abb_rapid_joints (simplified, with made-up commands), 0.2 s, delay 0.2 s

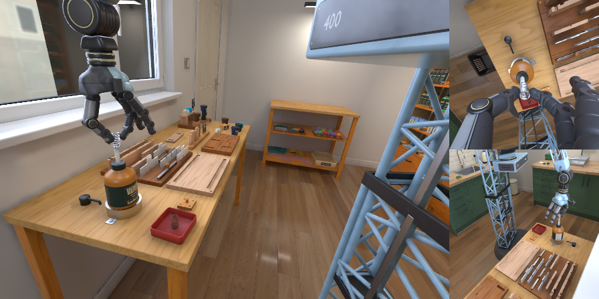R joints 42 50 11 109 -28 24 122, 570 -343 256, -3 -3 -100, -64 -76 5, 14, tips 0 -19 175, 30 97 176, 0 19 177, -30 95 176. Torso joints 817. Camera 319 220 454, -9 -92 -38, -100 7 7
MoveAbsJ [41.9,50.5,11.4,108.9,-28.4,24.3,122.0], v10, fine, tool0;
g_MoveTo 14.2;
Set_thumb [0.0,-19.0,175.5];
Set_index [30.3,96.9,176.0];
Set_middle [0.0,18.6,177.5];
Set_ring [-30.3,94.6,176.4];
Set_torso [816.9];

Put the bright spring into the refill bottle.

MoveAbsJ [40.6,53.0,9.9,108.0,-28.6,22.3,122.3], v80, fine, tool0;
g_MoveTo 0.5;
Set_thumb [0.0,-8.0,171.6];
Set_index [30.3,97.5,175.6];
Set_middle [0.0,2.6,171.1];
Set_ring [-30.3,94.4,176.5];
